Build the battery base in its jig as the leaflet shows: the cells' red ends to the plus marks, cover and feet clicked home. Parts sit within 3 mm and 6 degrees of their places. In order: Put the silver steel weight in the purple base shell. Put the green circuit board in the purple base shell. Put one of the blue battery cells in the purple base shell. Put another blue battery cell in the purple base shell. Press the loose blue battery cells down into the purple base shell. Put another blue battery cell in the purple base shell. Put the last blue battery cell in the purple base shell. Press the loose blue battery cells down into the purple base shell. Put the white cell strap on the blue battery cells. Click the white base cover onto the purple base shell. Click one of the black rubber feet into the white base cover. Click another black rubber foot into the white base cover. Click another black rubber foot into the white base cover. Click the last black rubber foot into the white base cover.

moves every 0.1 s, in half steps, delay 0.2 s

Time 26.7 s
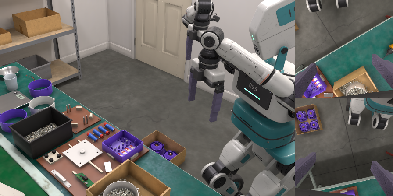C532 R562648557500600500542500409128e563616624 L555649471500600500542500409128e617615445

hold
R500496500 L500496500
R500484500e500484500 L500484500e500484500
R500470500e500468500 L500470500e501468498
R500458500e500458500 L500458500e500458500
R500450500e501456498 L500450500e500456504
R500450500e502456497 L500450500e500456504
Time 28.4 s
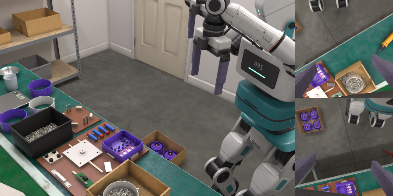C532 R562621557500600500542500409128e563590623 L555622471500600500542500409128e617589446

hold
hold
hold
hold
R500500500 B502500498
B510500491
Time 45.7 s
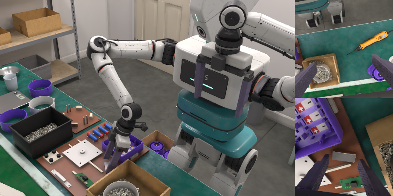C532 R468719471464593491525500403066e457619531 L557619433500600500572500431128e625577414

R498498499499498502460
R500500500499500502460
R500500500500500500460
R500500500500500500460
R500500500500500500461
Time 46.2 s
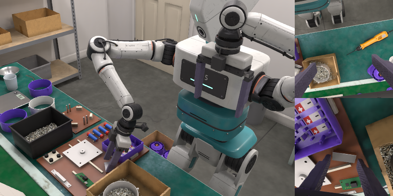C532 R468720471463592491525500403049e457619531 L557619433500600500572500431128e625577414

R500500500
hold
hold
hold
hold
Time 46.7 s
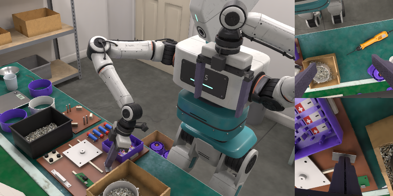C532 R468720471463593491525500403000e457619531 L557619433500600500572500431128e625577414

hold
hold
R500500500500500500540
R500500500500500500540
R500500500500500500540
R500500500500500500540
R500500500500500500539
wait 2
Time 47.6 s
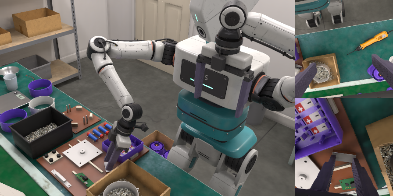C532 R468720471463593491525500403046e457619531 L557619433500600500572500431128e625577414

hold
R500492500
R500478500
R500468500
R500462500
R500468500
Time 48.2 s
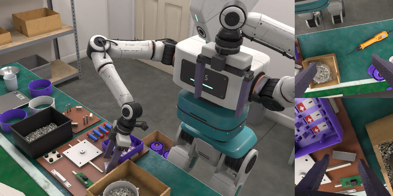C532 R468717471463593490525500403066e457618532 L557619433500600500572500431128e625577414

hold
hold
hold
hold
R499524502
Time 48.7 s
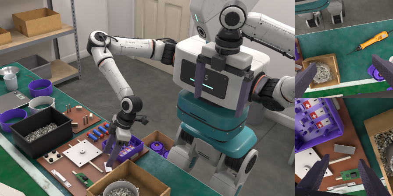C532 R468711471463593490525500403066e457615534 L557619433500600500572500431128e625577414

R499546502
R500540500
R500524500
hold
R500502500
